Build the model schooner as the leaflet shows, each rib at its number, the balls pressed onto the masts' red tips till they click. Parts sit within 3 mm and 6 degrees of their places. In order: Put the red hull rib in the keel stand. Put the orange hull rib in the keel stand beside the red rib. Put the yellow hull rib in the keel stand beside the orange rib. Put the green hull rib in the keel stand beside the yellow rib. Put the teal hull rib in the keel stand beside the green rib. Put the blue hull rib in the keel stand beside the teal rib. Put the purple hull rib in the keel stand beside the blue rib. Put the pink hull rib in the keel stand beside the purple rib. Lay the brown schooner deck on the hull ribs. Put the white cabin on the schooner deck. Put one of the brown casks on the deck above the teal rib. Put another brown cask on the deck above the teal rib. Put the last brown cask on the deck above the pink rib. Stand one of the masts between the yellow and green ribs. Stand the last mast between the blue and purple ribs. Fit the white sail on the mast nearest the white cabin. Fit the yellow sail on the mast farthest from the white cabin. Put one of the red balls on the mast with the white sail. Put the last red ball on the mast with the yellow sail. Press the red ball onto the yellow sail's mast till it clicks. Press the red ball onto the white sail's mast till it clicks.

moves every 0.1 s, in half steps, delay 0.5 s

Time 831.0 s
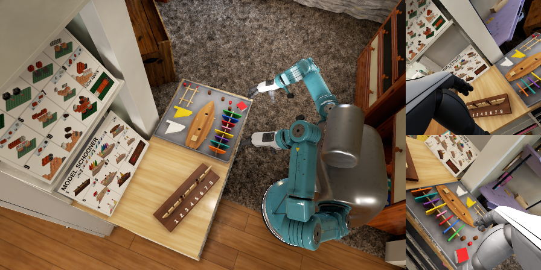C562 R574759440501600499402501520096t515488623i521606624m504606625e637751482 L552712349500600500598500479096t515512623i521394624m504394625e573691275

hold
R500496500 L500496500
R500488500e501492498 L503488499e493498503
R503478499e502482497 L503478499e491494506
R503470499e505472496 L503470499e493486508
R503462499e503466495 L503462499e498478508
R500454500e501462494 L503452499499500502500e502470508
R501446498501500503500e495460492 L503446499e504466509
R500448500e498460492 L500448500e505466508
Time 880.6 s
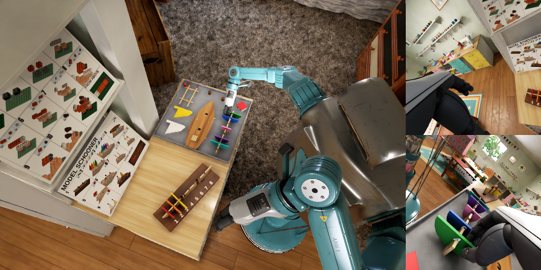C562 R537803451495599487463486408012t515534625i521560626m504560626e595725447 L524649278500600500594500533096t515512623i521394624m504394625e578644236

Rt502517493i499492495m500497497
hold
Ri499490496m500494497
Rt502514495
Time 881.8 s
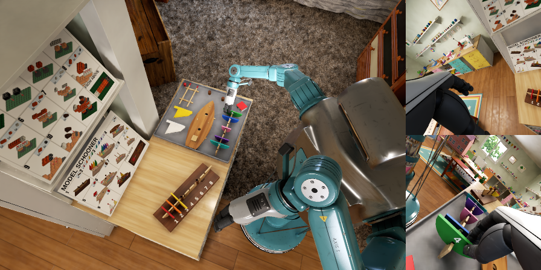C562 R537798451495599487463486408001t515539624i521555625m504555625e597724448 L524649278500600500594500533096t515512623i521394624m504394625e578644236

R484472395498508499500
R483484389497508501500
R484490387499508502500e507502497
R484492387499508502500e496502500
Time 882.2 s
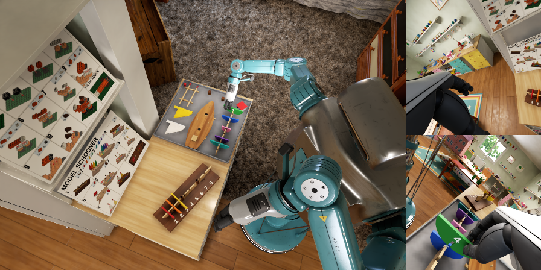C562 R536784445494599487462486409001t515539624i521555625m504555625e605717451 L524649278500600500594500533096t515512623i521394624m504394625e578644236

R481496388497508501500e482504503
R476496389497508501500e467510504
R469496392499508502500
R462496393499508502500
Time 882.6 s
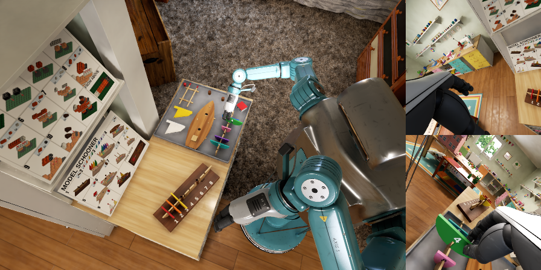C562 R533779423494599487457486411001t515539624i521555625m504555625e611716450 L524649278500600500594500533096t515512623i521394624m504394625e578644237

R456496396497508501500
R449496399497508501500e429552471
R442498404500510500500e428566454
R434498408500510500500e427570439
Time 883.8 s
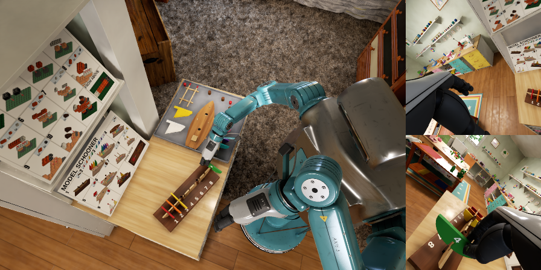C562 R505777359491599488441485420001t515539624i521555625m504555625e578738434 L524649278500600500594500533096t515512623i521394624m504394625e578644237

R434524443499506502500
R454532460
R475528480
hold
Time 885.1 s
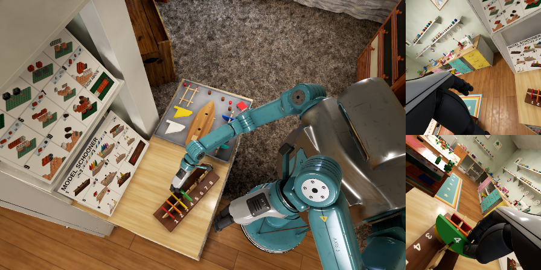C562 R474784332490599488434485426001t515539624i521555625m504555625e551743398 L524649278500600500594500533096t515512623i521394624m504394625e578644237

R501530498
R503528499
R500518500
R500508500
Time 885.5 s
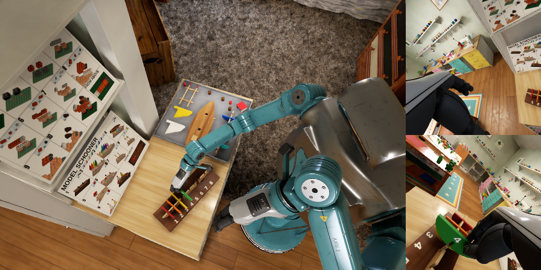C562 R474784332491599490435487425001t515539624i521555625m504555625e551742398 L524649278500600500594500533096t515512623i521394624m504394625e578644237

hold
hold
hold
R500500500500502500500
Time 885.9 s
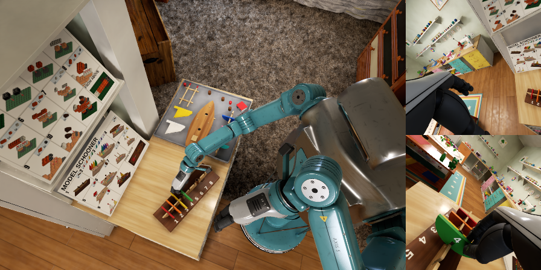C562 R474790332492599492436488424001t515539624i521555625m504555625e551743397 L524649278500600500594500533096t515512623i521394624m504394625e578644237

R501504498
R501508498500502500500
R500510500
R502510501
R502512501
R500516500
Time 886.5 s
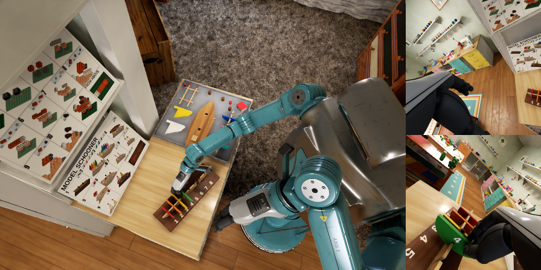C562 R474791332492599492436488424001t515539624i521555625m504555625e551743396 L524649278500600500594500533096t515512623i521394624m504394625e578644237

R500522500
R500524500
R500516500
R500506500
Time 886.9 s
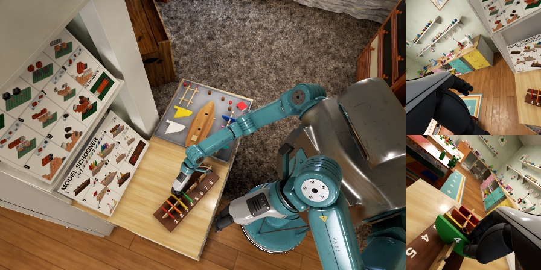C562 R475793332492599492435488425001t515539624i521555625m504555625e552743396 L524649278500600500594500533096t515512623i521394624m504394625e578644237

hold
hold
Rt501507498i500495498m500497499
Rt500499500i500499500m500499500
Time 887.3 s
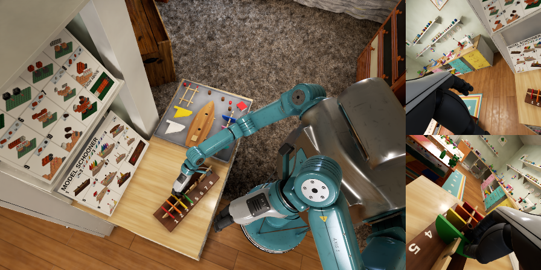C562 R475798332492599492435488425001t515539624i521555625m504555625e552744395 L524649278500600500594500533096t515512623i521394624m504394625e578644237

Ri500501500m500501500
Rt500499500i500502500m500502500
Rt500499500i500502500m500503500
Rt500498500i500503500m500503500
Rt500496500i500504500m500503500
Rt500498500i500503500
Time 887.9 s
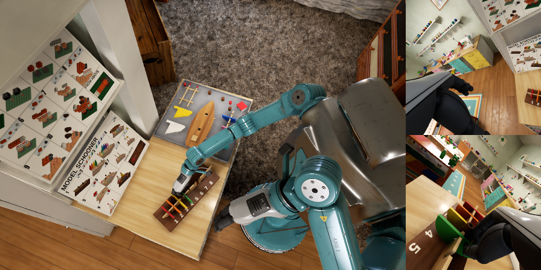C562 R475798332491599492435488425003t515537624i521555626m504555626e552744395 L524649278500600500594500533096t515512623i521394624m504394625e578644237

R498500499m500502500
Rt500499500
hold
hold
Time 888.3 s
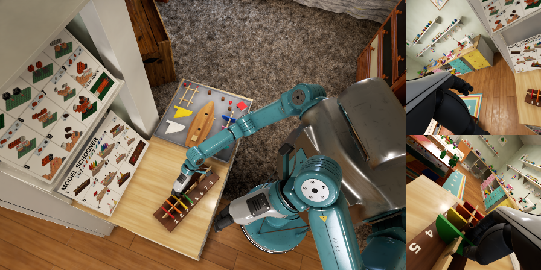C562 R475798332492599492435488425007t515536624i521558626m504558626e552744395 L524649278500600500594500533096t515512623i521394624m504394625e578644237

R500488500
R500468500
R512456519
R533458550500498500500
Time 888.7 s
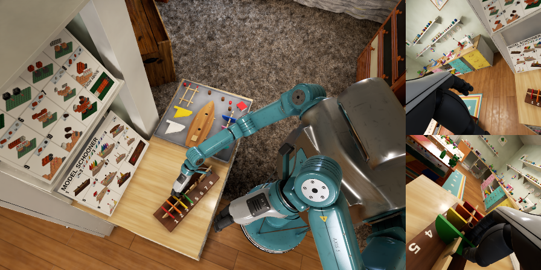C562 R475798332492599492435488425012t515534624i521560626m504561626e552744395 L524649278500600500594500533096t515512623i521394624m504394625e578644237

R548470578500494500500
R555482590498488499500e547496592
R559492592498486499500
R559496592498484499500
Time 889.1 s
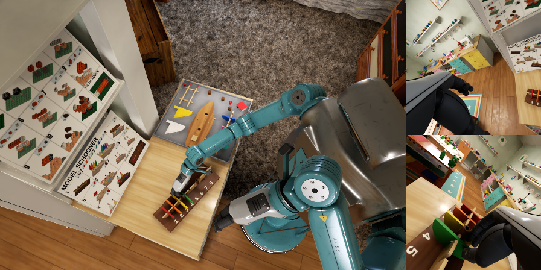C562 R475794332491599492435488425013t515533624i521560626m504561626e552744395 L524649278500600500594500533096t515512623i521394624m504394625e578644237

R559498592498484499500
R556500593498486499500
R556502593498486499500
R559504592498484499500
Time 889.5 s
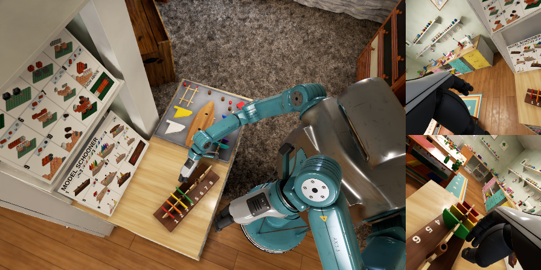C562 R483788346492599491438488422013t515533624i521560626m504561626e559744411 L524649278500600500594500533096t515512623i521394624m504394625e578644237

R559504592498484499500e551454562
R556506593498486499500
R555512590498486499500
R555518587498486499500
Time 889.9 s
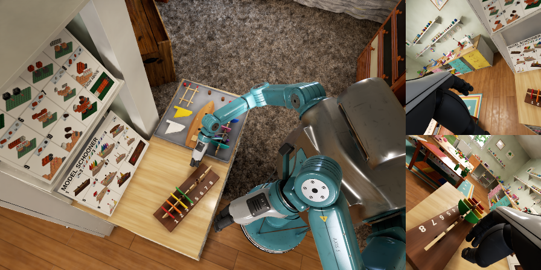C562 R497787368493599489448486416013t515533624i521560626m504561626e569737430 L524649278500600500594500533096t515512623i521394624m504394625e578644237

R546524575500488500500
R532530552
R518528528501498498500
R507516511
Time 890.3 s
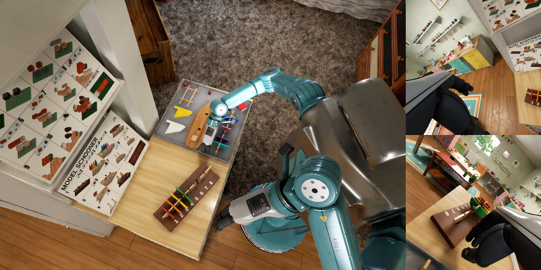C562 R507788385494599487456485411013t515533624i521560626m504561626e580727444 L524649278500600500594500533096t515512623i521394624m504394625e578644237

hold
R500500500
hold
hold
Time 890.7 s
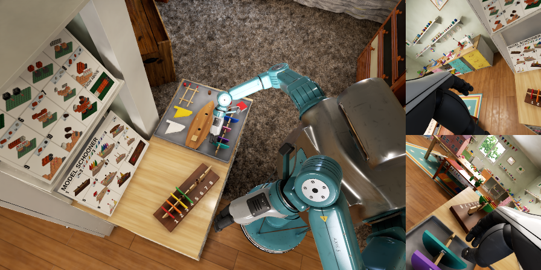C562 R517793401494599485463484408013t515533624i521560626m504561626e589724448 L524649278500600500594500533096t515512623i521394624m504394625e578644237

R500508500500498500500
R499516502
R498522499
R498526499
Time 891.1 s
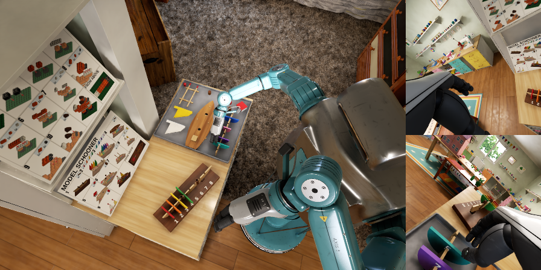C562 R517794402495599486463485408013t515533624i521560626m504561626e590725447 L524649278500600500594500533096t515512623i521394624m504394625e578644237

R500528500
R500526500
R500520500
R500512500
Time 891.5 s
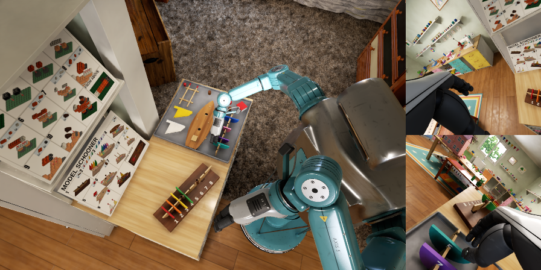C562 R517796402495599486464485408013t515533624i521560626m504561626e589726447 L524649278500600500594500533096t515512623i521394624m504394625e578644237

R500506500
hold
hold
Rt500503500i500497500m500496500
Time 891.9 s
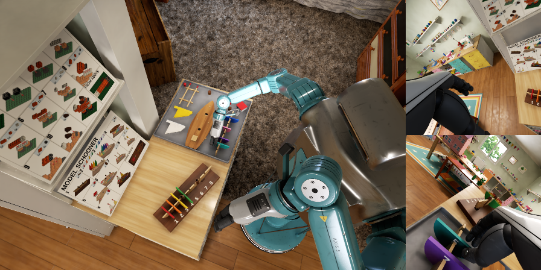C562 R517802402495599486464485408013t515533624i521560626m504561626e589729444 L524649278500600500594500533096t515512623i521394624m504394625e578644237

Rt500505500i500494500m500494500
hold
Rt500505500i500494500m500494500
Rt500501499i500497499m500499499
Rt501506498i500496498m500498498
